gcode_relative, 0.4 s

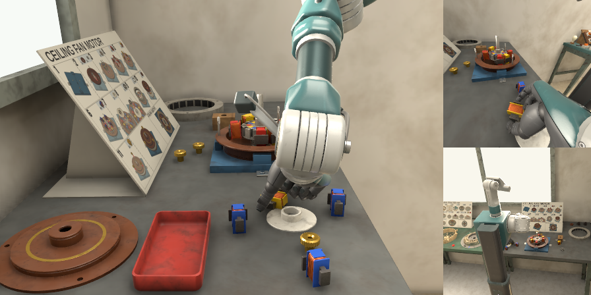R 447 74 23, 40 -35 -85, -56 -82 7, 30, tips 15 16 124, 15 78 125, 6 44 74, -10 40 66, -22 39 59. Base. Camera 488 688 332, 6 -94 -34, -100 -5 -4

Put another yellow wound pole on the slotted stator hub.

G91 G1 X-0.4 Y0.0 Z-2.4 A0.0 B0.0 C0.0 S27.5
M100 (thumb) -0.1 3.5 0.0
M100 (index) 0.2 -3.4 0.1
